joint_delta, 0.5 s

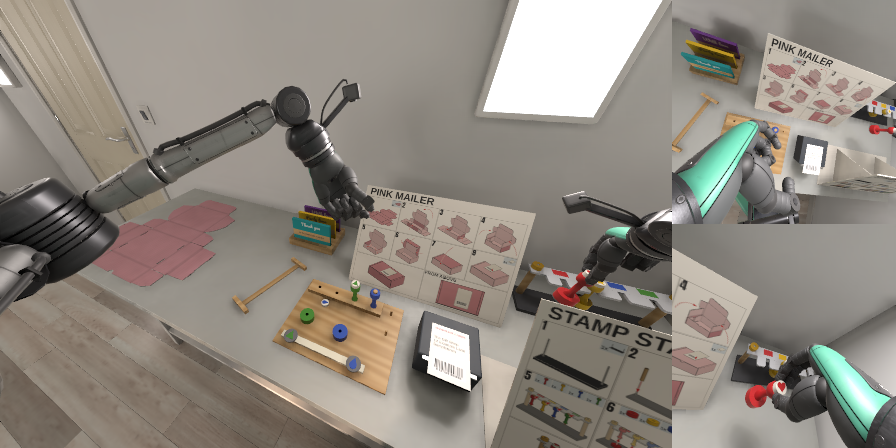R joints 67 82 -61 113 49 -80 69, 493 -427 232, 3 -6 -100, 80 -60 6, 14, tips 15 32 124, 24 61 125, 6 60 124, -10 43 56, -22 42 51. L joints 90 38 -70 93 102 -82 89, 475 4 338, -47 -69 -55, -70 -10 71, 28, tips 16 -17 107, 16 -77 108, 6 -44 74, -10 -41 66, -21 -39 60. Torso joints 299. Base. Head 9 31. Camera 120 13 571, 80 13 -58, 15 -99 -1

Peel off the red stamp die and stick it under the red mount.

R517424420361420509509487t501518494i499493498m499489494r500499500l500500500 L500500501500501500501501t500501500i500500500m499500500r500500500l500500500 B500500500 E500500
